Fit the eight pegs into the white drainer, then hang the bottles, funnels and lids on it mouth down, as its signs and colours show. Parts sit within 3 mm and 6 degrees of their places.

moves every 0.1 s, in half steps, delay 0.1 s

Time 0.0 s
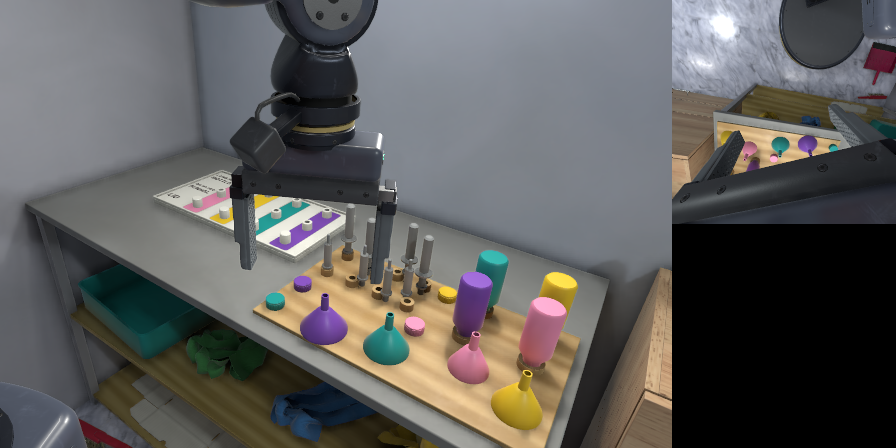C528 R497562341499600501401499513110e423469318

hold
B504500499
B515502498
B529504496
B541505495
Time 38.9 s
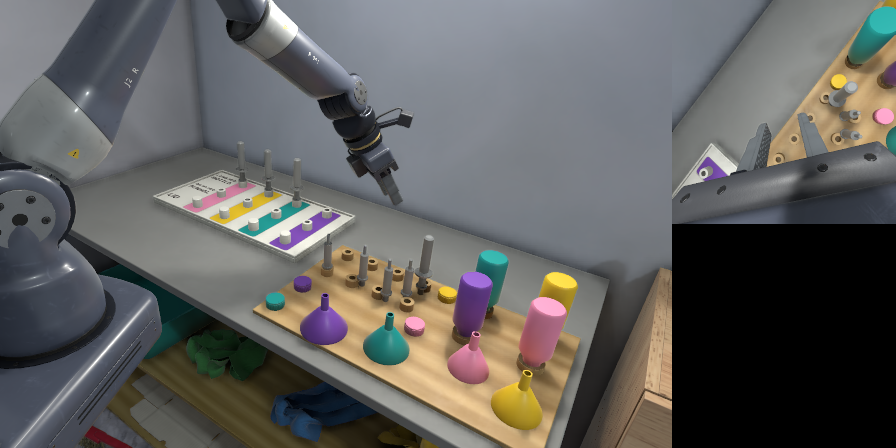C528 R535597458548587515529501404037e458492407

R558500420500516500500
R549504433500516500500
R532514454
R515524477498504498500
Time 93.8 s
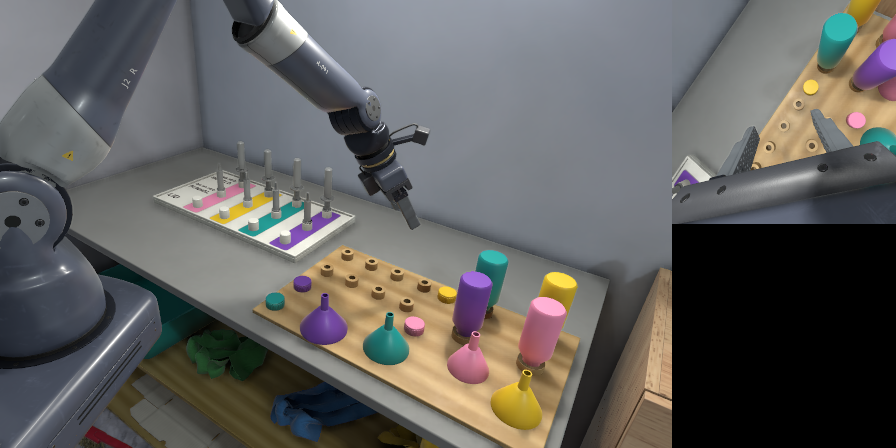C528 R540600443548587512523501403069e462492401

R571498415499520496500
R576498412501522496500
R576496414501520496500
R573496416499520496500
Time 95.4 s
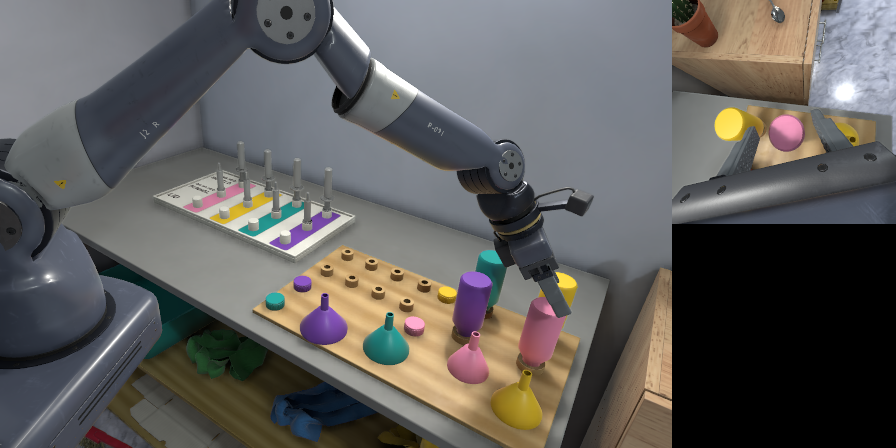C528 R588603390556582488480500402069e486509382

hold
R496498501
R495498503
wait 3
R500516502
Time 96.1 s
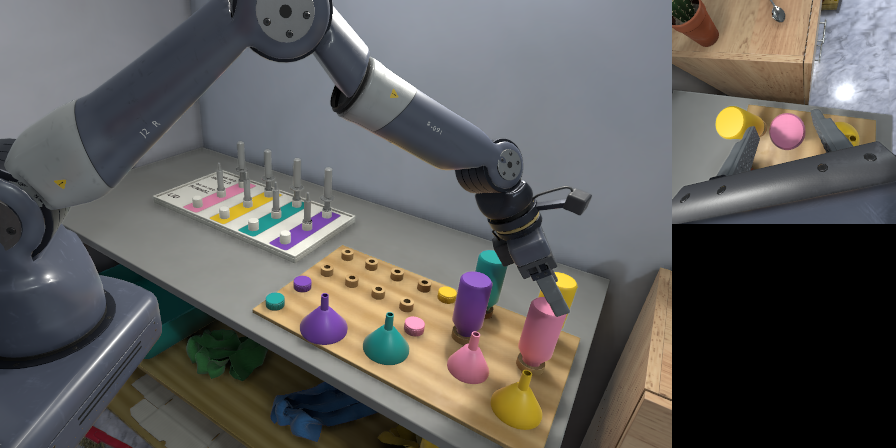C528 R587603390556582488480500402069e486508382

R502534502502500500500
R500544502
R498540500
R498532502
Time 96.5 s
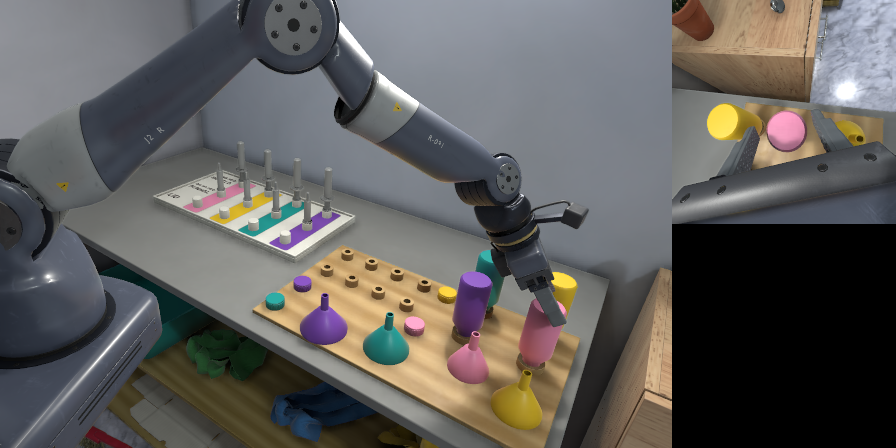C528 R588609391556582489480500402069e488512382

R498524500
R498512500
hold
hold
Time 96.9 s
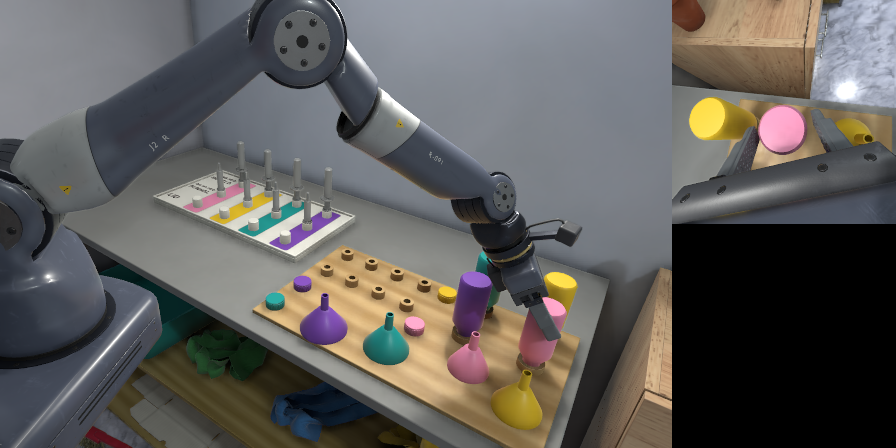C528 R588615391556582489480500402069e490515383

R498498500500500500481
hold
hold
hold
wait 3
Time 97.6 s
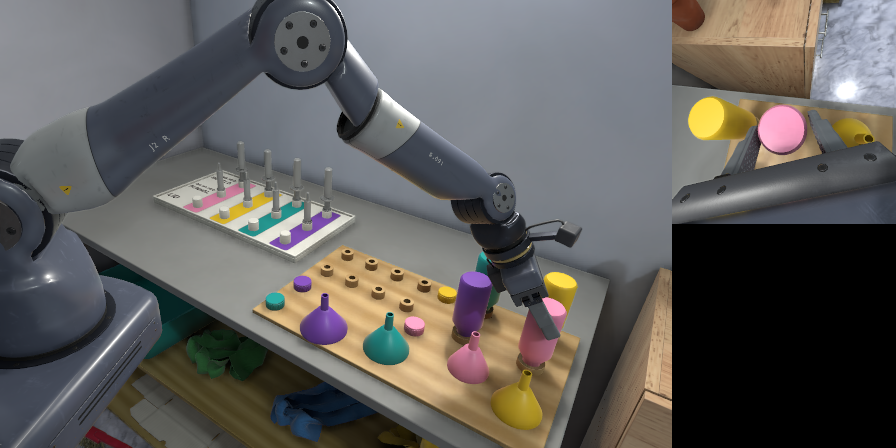C528 R588615391556582489480500402057e490515383

hold
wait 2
R498480500500500500497
R498460502
R498436502
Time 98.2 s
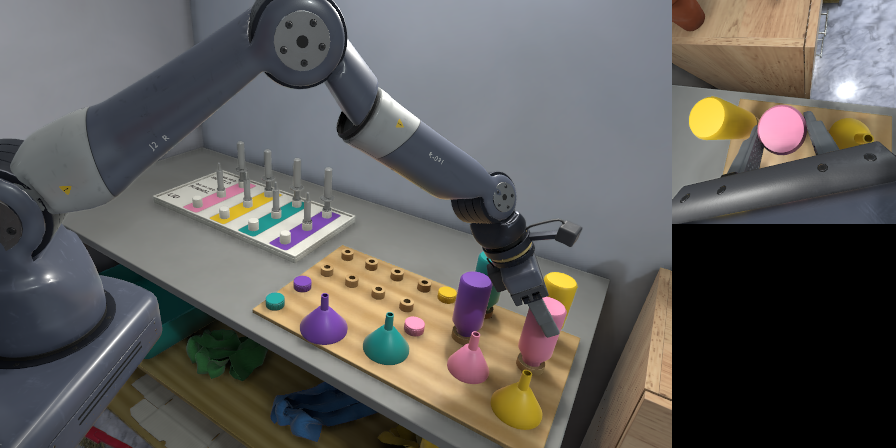C528 R588614391556582489480500402051e489514383

R493420505
R484406517500496498500
R470402533500494500500
R457410546500490500500
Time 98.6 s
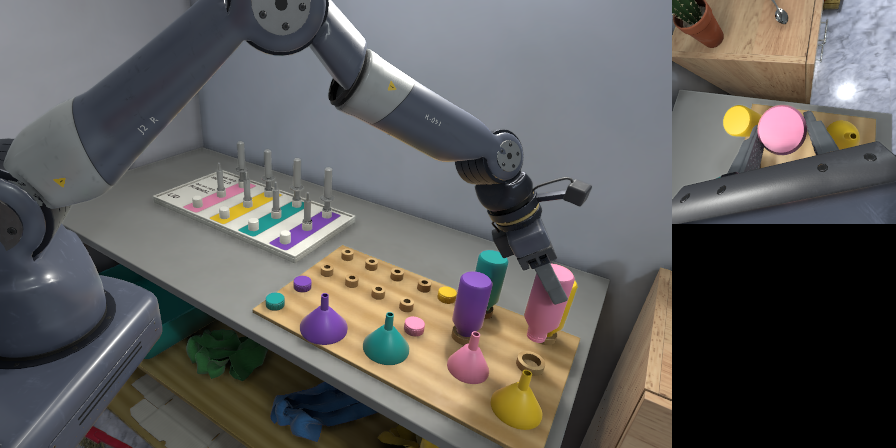C528 R586598393557582490481501402051e483505382

R449424557500488500500
R440434569500484500500
R435448576500484500500
R432460577500484500500
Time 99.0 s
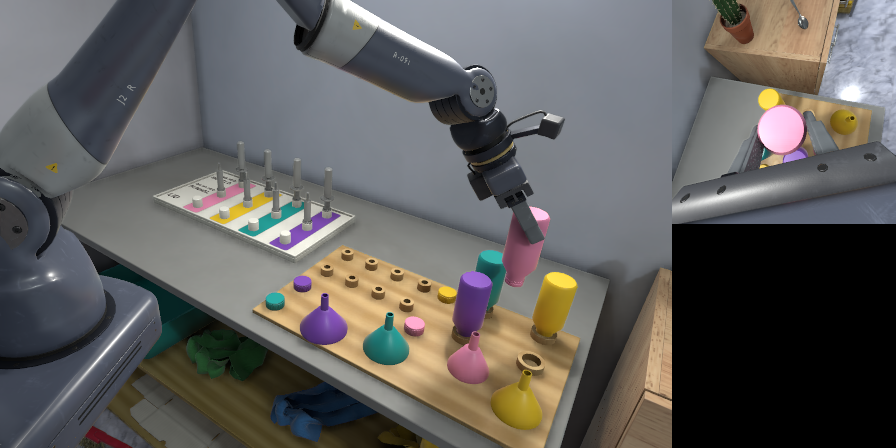C528 R574579407558582496492501400051e468491386

R429466581500482500500
R429472581500482500500
R427476582500482500500
R427482582500482500500
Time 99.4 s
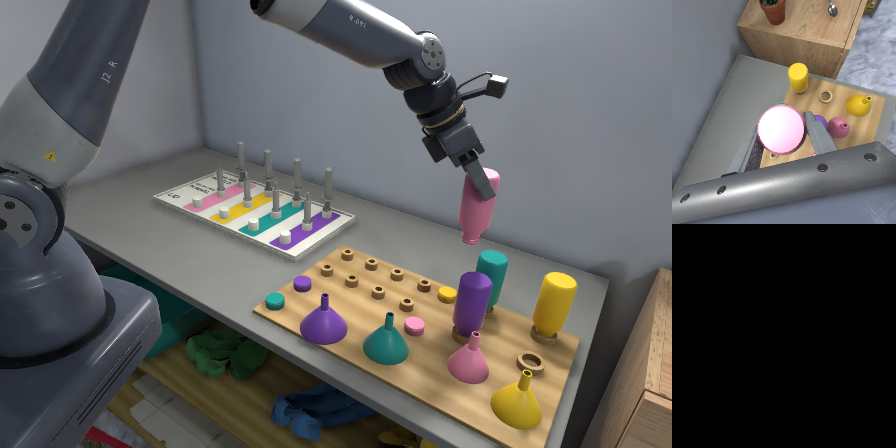C528 R558572425558581503505500400051e457484390

R427486584500482502500
R427490582500482502500
R424490586502480500500
R424492586502480500500
